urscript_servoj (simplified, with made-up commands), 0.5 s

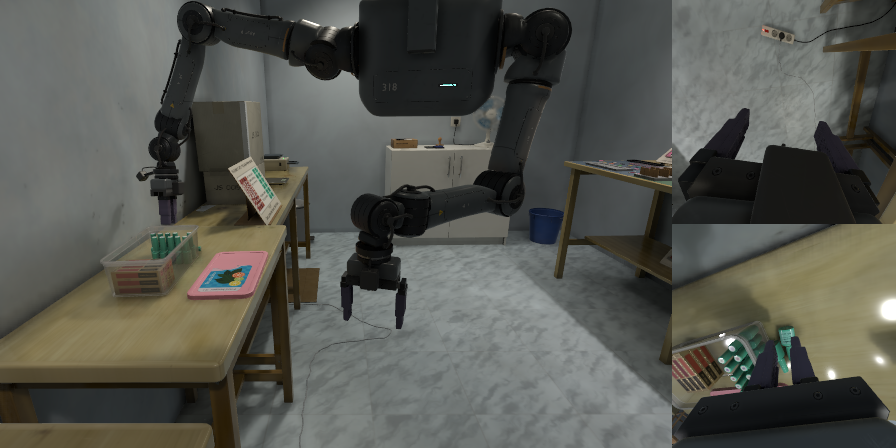R joints -31 112 -62 88 16 21 3, 163 -718 95, 17 4 -99, -96 -22 -17, 21. L joints 8 -6 -38 86 -4 -96 42, 390 -38 14, 0 0 -100, 0 -100 0, 94. Torso joints 441. Base. Camera 1043 107 408, -91 -30 -29, -31 95 -1
right: servoj([-0.5459, 1.9588, -1.0783, 1.5334, 0.2751, 0.3643, 0.0558])
right: rq_move(198)
left: servoj([0.1311, -0.1110, -0.6553, 1.5054, -0.0708, -1.6770, 0.7338])
left: rq_move(0)
set_torso([0.441])
set_base([0.000, 0.000, 0.0000])

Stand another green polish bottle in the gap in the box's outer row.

right: servoj([-0.5757, 1.8813, -0.9991, 1.4797, 0.2120, 0.3549, 0.0161])
right: rq_move(152)
set_base([0.000, 0.000, -0.0001])
